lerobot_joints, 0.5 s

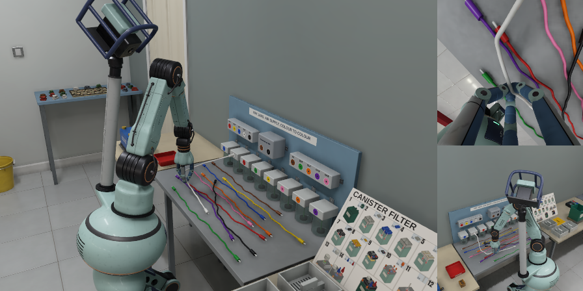R joints -39 16 130 -14 27 115, 254 226 59, -1 -1 -100, 43 -90 0, 0, tips 0 -3 146, 4 5 148, -5 4 148. Torso joints 215. Base. Camera -397 -1257 871, 46 81 -37, 87 -49 0
{"j1.pos": -38.7, "j2.pos": 16.1, "j3.pos": 130.2, "j4.pos": -13.6, "j5.pos": 27.2, "j6.pos": 114.7, "grip.pos": 0, "thumb_x.pos": 0.0, "thumb_y.pos": -3.4, "thumb_z.pos": 146.1, "index_x.pos": 4.3, "index_y.pos": 4.6, "index_z.pos": 147.6, "middle_x.pos": -5.1, "middle_y.pos": 3.9, "middle_z.pos": 147.7, "t1.pos": 215.1, "forward.pos": 0.0, "left.pos": 0.0, "turn_left.pos": 0.0}

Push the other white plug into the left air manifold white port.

{"j1.pos": -41.3, "j2.pos": 23.0, "j3.pos": 128.3, "j4.pos": -16.9, "j5.pos": 22.4, "j6.pos": 120.9, "grip.pos": 49, "thumb_x.pos": 0.0, "thumb_y.pos": 36.4, "thumb_z.pos": 108.2, "index_x.pos": -40.8, "index_y.pos": -23.3, "index_z.pos": 84.1, "middle_x.pos": 40.1, "middle_y.pos": -22.7, "middle_z.pos": 84.5, "t1.pos": 215.1, "forward.pos": 0.1, "left.pos": 0.0, "turn_left.pos": 0.0}
